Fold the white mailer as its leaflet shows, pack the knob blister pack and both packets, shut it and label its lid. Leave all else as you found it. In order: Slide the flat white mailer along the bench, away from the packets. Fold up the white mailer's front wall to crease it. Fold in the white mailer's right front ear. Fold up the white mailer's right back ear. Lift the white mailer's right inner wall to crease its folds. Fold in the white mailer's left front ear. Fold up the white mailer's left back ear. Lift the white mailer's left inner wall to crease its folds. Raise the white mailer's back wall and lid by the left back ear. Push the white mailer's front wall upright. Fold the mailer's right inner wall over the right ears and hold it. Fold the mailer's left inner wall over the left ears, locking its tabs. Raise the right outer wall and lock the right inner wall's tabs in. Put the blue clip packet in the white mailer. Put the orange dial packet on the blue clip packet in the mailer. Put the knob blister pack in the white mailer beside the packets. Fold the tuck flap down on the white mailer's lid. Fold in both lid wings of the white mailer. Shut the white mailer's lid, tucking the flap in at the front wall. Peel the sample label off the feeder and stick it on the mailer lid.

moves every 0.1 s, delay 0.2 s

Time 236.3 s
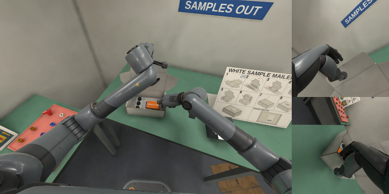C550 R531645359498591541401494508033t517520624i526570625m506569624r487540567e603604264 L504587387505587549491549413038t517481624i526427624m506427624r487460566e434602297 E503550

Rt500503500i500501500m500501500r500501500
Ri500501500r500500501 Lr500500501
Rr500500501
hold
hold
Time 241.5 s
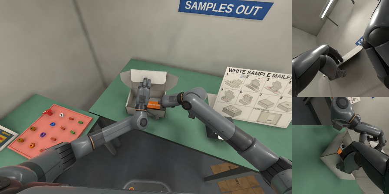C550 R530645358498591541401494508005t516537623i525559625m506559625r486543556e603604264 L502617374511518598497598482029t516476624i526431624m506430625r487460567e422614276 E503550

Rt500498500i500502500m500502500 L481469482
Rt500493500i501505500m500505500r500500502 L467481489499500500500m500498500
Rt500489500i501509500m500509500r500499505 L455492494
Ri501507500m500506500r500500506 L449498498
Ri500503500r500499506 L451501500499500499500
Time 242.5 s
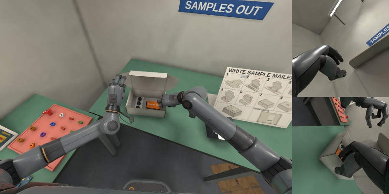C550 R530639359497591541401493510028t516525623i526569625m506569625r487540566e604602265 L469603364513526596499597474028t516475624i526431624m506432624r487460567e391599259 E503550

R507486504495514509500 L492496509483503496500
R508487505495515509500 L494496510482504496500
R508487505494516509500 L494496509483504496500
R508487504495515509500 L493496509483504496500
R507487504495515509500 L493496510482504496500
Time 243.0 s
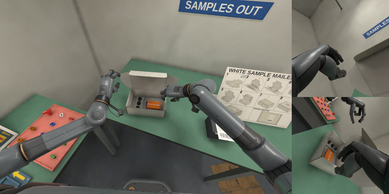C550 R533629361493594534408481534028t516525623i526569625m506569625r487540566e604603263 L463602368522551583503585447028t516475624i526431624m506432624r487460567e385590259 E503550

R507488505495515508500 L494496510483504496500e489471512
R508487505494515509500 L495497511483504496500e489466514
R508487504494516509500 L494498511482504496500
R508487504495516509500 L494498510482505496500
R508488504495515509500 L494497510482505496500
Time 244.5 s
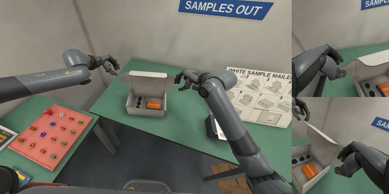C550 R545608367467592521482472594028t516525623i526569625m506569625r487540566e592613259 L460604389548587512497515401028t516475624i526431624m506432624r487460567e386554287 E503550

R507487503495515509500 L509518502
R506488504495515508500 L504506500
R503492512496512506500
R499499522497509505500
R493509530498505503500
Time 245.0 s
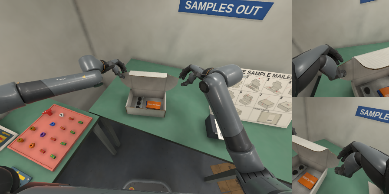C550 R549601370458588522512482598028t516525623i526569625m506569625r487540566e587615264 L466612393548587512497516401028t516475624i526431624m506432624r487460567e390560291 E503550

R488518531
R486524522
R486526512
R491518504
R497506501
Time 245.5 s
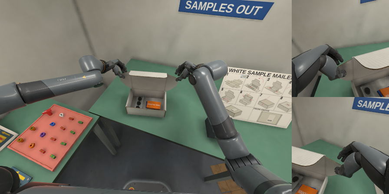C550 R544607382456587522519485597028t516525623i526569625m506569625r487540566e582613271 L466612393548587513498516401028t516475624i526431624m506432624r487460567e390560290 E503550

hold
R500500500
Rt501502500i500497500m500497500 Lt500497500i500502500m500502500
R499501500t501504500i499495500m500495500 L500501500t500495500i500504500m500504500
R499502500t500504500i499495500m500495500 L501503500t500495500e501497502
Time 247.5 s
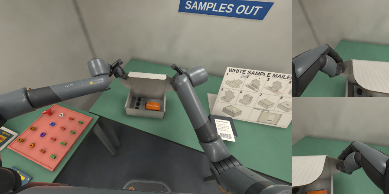C550 R539615380457586528557503582000t515536623i524550624m506554625r487540563e570617270 L468615389549586518539497408000t516462623i524448623m506443625r487460564e392567291 E503550

R493500494496517507500t504513496m500491496r500500497e497498504 L505501492495483494500t503490497r500500497
R492500494498517508500e500499503 L507501492496484493500r500500497
R491501494499517508500i500495498r500501497e501500501 L508502492497484492500r500500497
R491501494500517508500e500500501 L509502491498484492500
R491502494501517508500e499500500 L509502491499484492500t503491497i500504498r500499498
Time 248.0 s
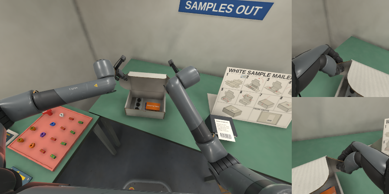C550 R537615377456581538579515559000t516537623i524551624m506554624r487541559e569617271 L469615386552581527564484425000t516461623i524447624m506444624r487460560e394571292 E503550

R491503494503516508500t504513496i499494497m500493497r500501499e495503495 L508504491501484491500
R491504493505515509500e496505492 L508505490503485491500
R490504492507515509500e499505491 L508505490504486491500i500506498m500505498r500499499
R490505493508515508500e498505489 L508506490505486490500
R491506493509514508500e499504489 L509508489507486490500e508526492
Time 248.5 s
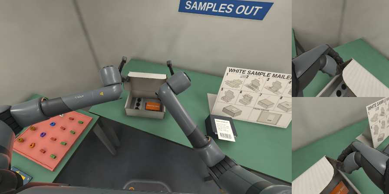C550 R533616374458572556590525535000t517536624i524551624m506553624r487542557e568619268 L472616381553572546580475446000t517462623i524446624m506446623r487459558e396578291 E503550

R490508492510513507500e502504488 L509510488508486491500e512534488
R490510491512513507500e500505486 L509512488509488491500e514538484
R491512491513512506500 L509514488510489491500e514537480
R492516488515507505500 L507519485513493492500e511536472
R493521485517503504500e503509464 L506524483516497493500e513544456
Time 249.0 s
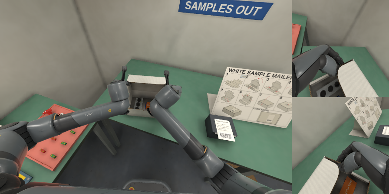C550 R530619369469554578594529517001t517536624i524552624m506555625r487542557e568621262 L474618376547554570588470463001t517463623i524446624m506443624r487458557e401594285 E503550

R494526484517499502500e502508459 L504529482516501494500e517548441
R495527485515497501500e503505461 L503531484514503496500e522544436
R496519491509497501500e503502476 L503523491508504498500e517526457
R497510499e502501491 Li500505498m500509496r500499499
Re501500498 L504507503
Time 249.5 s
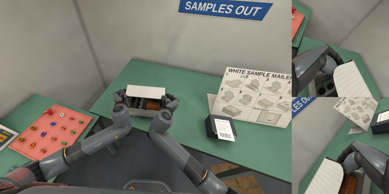C550 R529628362471530591594525522001t516537623i524552624m506557626r487542557e570625245 L474627368549530582587474458002t517463623i524446624m506442625r487458557e410614260 E503550

Lt501490497i499507497
R498503502 L504506502
hold
Rt505513496m500488494r500501499 Lt501493498i500504498m500506497
Lt500498500i500501500m500502500
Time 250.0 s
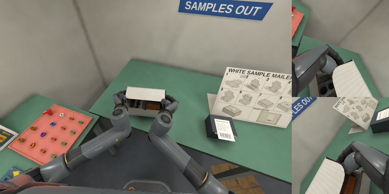C550 R529628362471529591594525522001t515537623i524552624m506557626r486542557e570625244 L474628368549530582587474458002t516463623i524446624m506442625r486457556e410615258 E503550

Lt500501500i500499500m500499500
Lt500501500i500499500m500498500
Lt500502500i500499500m500498500
Lt500502500i500498500m500498500
R497503502 Lt500505500i501494500m500495500r500501502
Li501493500m500495499r500501505
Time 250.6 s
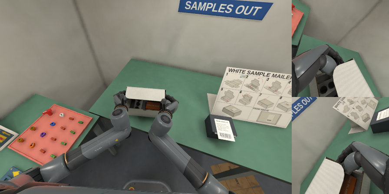C550 R528628361471529591594525522001t516536624i524552624m506556626r486543556e570625244 L474629368550530581586473457009t516466623i524442624m506439625r486457556e410615258 E503550

Lt501503500i501493500m500496499r500501505
Lr500501505
L500501501500500500500i500500501r500501505
Lt500501500i500499500m500498499r500501505
Rt506513496 Lt500495499i500501499m500502499r500501503
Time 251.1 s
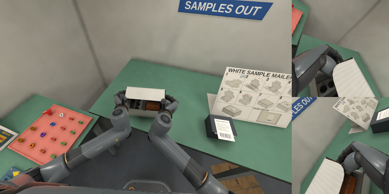C550 R528628361471529591594525522001t516536624i524552624m506556626r486543556e569625244 L475629368550530581586473457020t517470623i525434624m506433624r487459563e410615258 E503550

Lt501490498i500503499m500505499r500500498
Lt501487497i500505499m500507499
Lr500500497
Lt499509502i500499501m500501501r500500503
R499504502 Lt499513503
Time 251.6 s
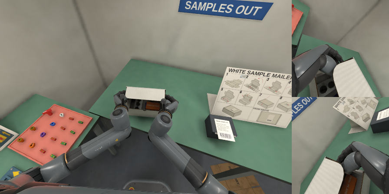C550 R528628361471529591594525522001t517536624i524552624m506556626r486543556e569625244 L475629368550530581586473457005t518458621i525438623m506436624r487459563e410615258 E503550

L501499499t499518502i501492501m500494501r500500503
L500498497t500516501i501488500m500487500e503503493
L495497487500501500500t500517500i501484500m500481499e504507477
L487496472499501501500t500520500i502483500m500481499e503509456
L473496471497505505500t500513500m500489500e496502449
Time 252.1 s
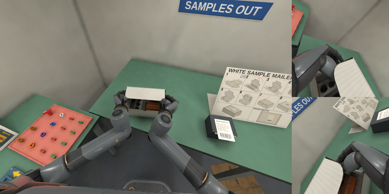C550 R528628361470529591594525522001t518536624i524552624m506556626r486543556e569625243 L474628365551530581586473456041t517481624i526425625m506423625r487460567e411616254 E503550

R498503501t503513496i499494498 L460495483496511511500m500497500e481489459
L459492497495516515500t500501500
L466487506493518517500
L479481512492519518500
L490477515492520519500e459451537
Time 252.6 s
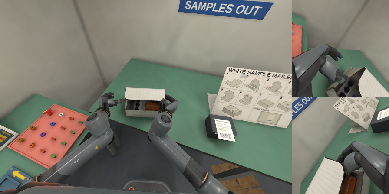C550 R528628361470530591594526523001t518536624i524551624m506556625r486543556e570625244 L457624357559548565579486440064t517494624i527413625m506413625r487460567e397607240 E503550

L497476515492519519500e467449540
L500476515492519519500e475449540
L506479513492519518500e485454539
L513482511492520518500e494463538
L521485509492520519500
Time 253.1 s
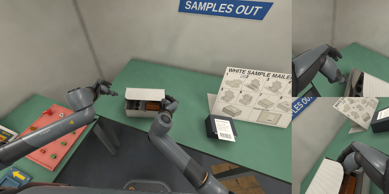C550 R528628361470530591594526523001t518536624i524551624m506556625r486543556e570625243 L455613363555576535555499416064t517494624i527413625m506413624r487460567e381581260 E503550

L528490507492519518500
Rt502513496m500488494 L536493505492520519500
L542497502492520519500
L547499500492520518500
L550501499492520518500
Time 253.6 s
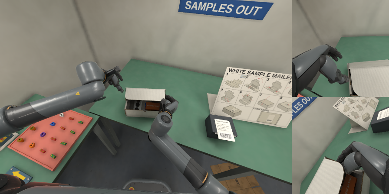C550 R528628361470530591594526523001t518536624i524551624m506556625r486543556e570625243 L471609366532595505521499402064t517494624i527413625m506413625r487460567e388574283 E503550

L549503499493518517500
L545504499494515515500
L536507498495512511500
L528510498497508507500e527497518
L520512499499504503500
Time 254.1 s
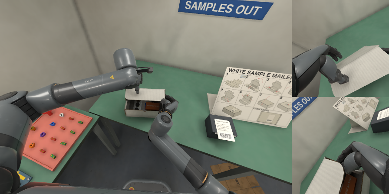C550 R528628361470530591594526523001t518536624i524551624m506555625r486543556e569625243 L493611364502599487492487401064t517494624i527413625m506413625r487460567e409573305 E503550

L516513499
L511511499
L505506500
Lt502498500
Lt503497500
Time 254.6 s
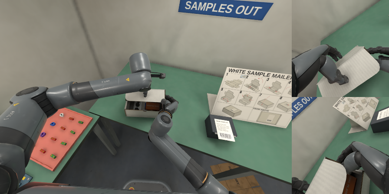C550 R528628361470529591594526523001t517536624i524551624m506555625r486543556e570625243 L501616364498599486489486402066t515496623i527413625m506413625r487460567e416574309 E503550

Rt502512496
Rt501506498i500497499m500494497 Lt504496500
Rt500499500i500501500m500501500
hold
Rt500499500i500502500m500502500 Lt504495501
R499501502499499500500t500498500i500502500m500502500 Lt504495501
Rt500496500i500503500m500504500
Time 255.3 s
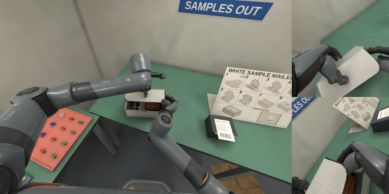C550 R528629361469530590594526523004t517534624i524553624m506557626r486543556e570625243 L501616364498599486489486402066t516495623i527413625m506413624r487460567e416574308 E503550

Rt500492500i501512500m500509499r500498504 Lt504495501
Rt501491500i501510500m500506499r500499505 Lt504494501
R499499500t501492500r500499505
Rt501494500r500499506
Rt501495500
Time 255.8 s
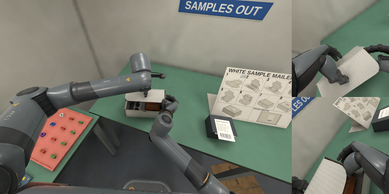C550 R528629362468530590593526524020t517527623i525564624m506565625r487542561e570624243 L501616363498599486489486402066t517495624i527413625m506413624r487460567e416574308 E503550

Rm500499500r500499504 Lt504493500
Rt501497500
Rt501498500 Lt504492500
Rt500496500i500502500m500503500
R499498498t500490500i501508500m500508500 Lt504492500
R499496496t501489500e493502493 Lt504491500
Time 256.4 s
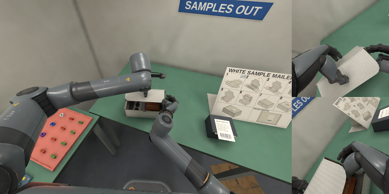C550 R528629362468530590593526524024t517524623i525565624m506564624r487540566e570624243 L501616363498599486488486402065t517495623i527413625m506413624r487460567e416574308 E503550

R501494484e490503478
R505493467t501494500e495501463
R517493461t502496500e499497451 L500503500501499500500t504490501
R533495467t501499500e507492451
R538497476498498496500t500504500e509490458 Lt501497500
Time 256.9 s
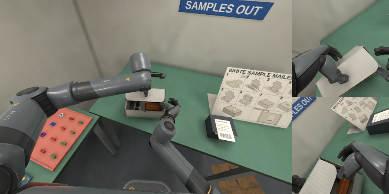C550 R532627350468530590593526524042t517513623i526572624m506572625r487540567e569624228 L501616363499599486489486402060t519489624i527413625m506413625r487460567e416574308 E503550

R533499484496495491500t499507500e514490471 L500501501t500499500
R524501492494492486500t499507500e523491487 Lt499500500
R514502497492489481500e528492500 Lt499501500
R509503500491487477500e529493507 Lt499502500
R507504500490486476500e529492511 Lt498503500
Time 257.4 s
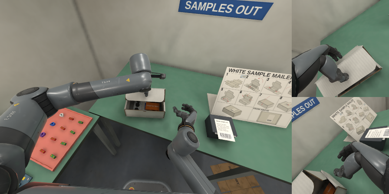C550 R546626342466544583594510534035t517520623i526572624m506572625r487540567e579619216 L501616363499599486489486402059t519489624i527413625m506413625r487460567e416575308 E503550

R506503500490486477500e528491512 Lt498503500
R505503500490486477500e527490513 L499500500t498503500
R506503499491486477500e526489514 Lt498503500
R506503499491486477500e525488515 L500500500
R505503500490486477500e524488517
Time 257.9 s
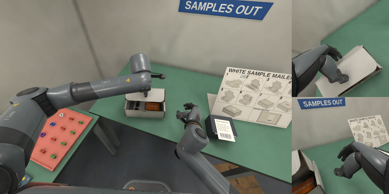C550 R550629341472572564579479558035t517521623i526572624m506572625r487540567e594614222 L501616363499599486489486402063t517493624i527413625m506413624r487460567e416575308 E503550

R505504500490487477500e522487518
R505504500490487477500e520487518
R505504499490486476500e519487518
R505504499491486477500e518487519
R504504499491486477500e516487519 Lt500500499
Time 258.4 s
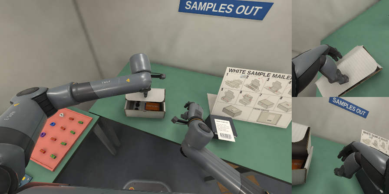C550 R554632340495589545547463580035t517521623i526572624m506572625r487540567e605607232 L501616363499599486489486402064t516494624i527413625m506413624r487460567e416575308 E503550

R503503500493490483500 Lt501500499
R502501500496495492500
R500500500
hold
Lt501499501
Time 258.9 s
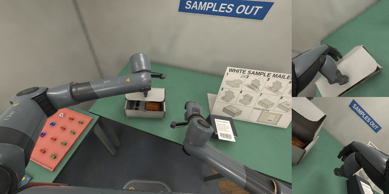C550 R556633339511593536525462589035t517521623i526572624m506572625r487540567e610603238 L501616363499599486489486402065t517494623i527413625m506413624r487460567e416574308 E503550

L498504497502499500500
L495511492505497500500
L494516489509496499500t500499500
L495517490513497499500
L497519495515498499500
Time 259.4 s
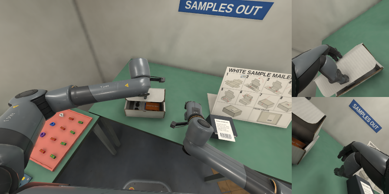C550 R555633339511593536526462589035t517521623i526572624m506572625r487540567e610603238 L500619361500600494492494400065t518494624i527413625m506413624r487460567e413577305 E503550

L499521500515499499500
L500521503512500499500t499498500
L500522507507500499500
L500522506505500499500t499496500r500500502e500507496
L499520498506500499500t499495500
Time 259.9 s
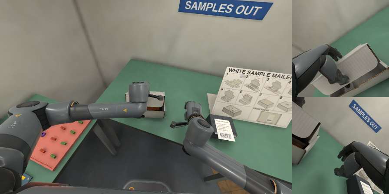C550 R555633340511593536526462589035t517521623i526572624m506572625r487540567e610603238 L499629362501599516494516401066t517496623i527413625m506413624r487460566e411584301 E503550

R500500500 L499515494505500500500t499495501
L499509497503500500500t500495501
hold
Lt500496500m500501500
Lt501493500i500504500m500503500r500500498
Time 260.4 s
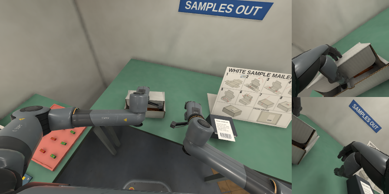C550 R556633340511593536526462589035t517521623i526572624m506572625r487540567e610603238 L499634361502597524494524403067t516494624i527412624m506411624r487460567e410587299 E503550

L499503498r500500497
L498500489498500500500
L497497479t500495500i500504500m500504500r500500497
L498496475497500500500t500497500i500505501m500505500r500500497
L499499476495500501500
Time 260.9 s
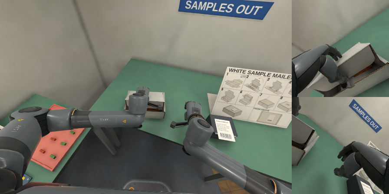C550 R555633339511593536526462589035t517521623i526572624m506572625r487540567e610603238 L499633356502597523494523403064t517491624i527412624m506410624r487459564e409587297 E503550

L499509483491500501500r500499498e499499499
L499518491490500501500t500496500i500505500m500504500r500499498e501499501
L499517496493500501500t500498500i500502500r500499498
L500513497t500505499i500498499m500501500r500501505
L500510498r500501507
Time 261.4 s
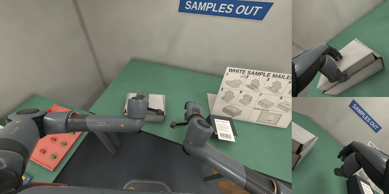C550 R555634339511593536526462589035t517521623i526572624m506572625r487540567e610603238 L498637349501599512494512401059t517489624i527415625m506412624r487458560e408587296 E503550

L500507498t500505500i500498500r500501505
L500494497t500501500r500500502
L499482495m500503500
L499474496m500501500
L500476496i500501500
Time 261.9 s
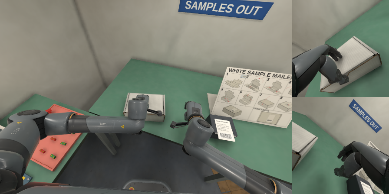C550 R555633339511593536526462589035t517521623i526572624m506572625r487540567e610603238 L498636347500599511494511401064t517494623i527412625m506413624r487460566e408587296 E503550

L500486497
hold
hold
R502499501501499500500t500499500 L497498502t500498500
R510496504503491500500t500501500m500499500 L481488507502504499500t500494500i500505500m500505500e477484492
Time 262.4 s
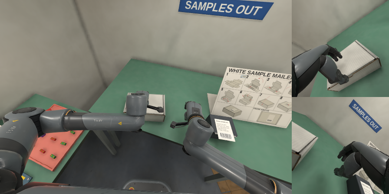C550 R556633339511593536526462589035t517521623i526572624m506572625r487540567e610603238 L498629346500599511494511401063t517493623i527413625m506413624r487460567e407586297 E503550

R520492507506483501500t500505500i500498500m500497500r500500499 L463477513505509498500e458470480
R524490508508478501500t500500501i500501500m500499500r500500501 L454472515506511498500t500495500i500505500m500505500e451462471
R524490508508477501500t500505500i500497500m500497500r500500499 L453472515507511498500t500496500i500505500m500505500e455459466
R524490509508478500500t500499500i500499500m500501500r500500501 L453472516507511498500t500496500i500505500m500505500
R524490510508478500500 L453472516506511498500t500496500i500505500m500505500
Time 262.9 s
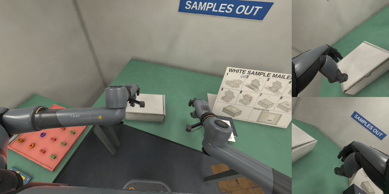C550 R565629344498588547499453588031t517523624i526572624m506570625r487540567e622585230 L480618353505598519480519404051t517487623i527419625m506420624r487460567e389570286 E503550

R524491510507477501500t500499500 L453472516506511498500t500496500i500505500m500505500
R523492508507478501500 L453472517506511498500t500496500i500505500m500505500
R514495504504487501500 L454473517506511498500t500496500i500505500m500505500
R505499501 L457474516506510498500t500496500i500505500m500505500
L473483509504506499500t500496500i499505500m500505500
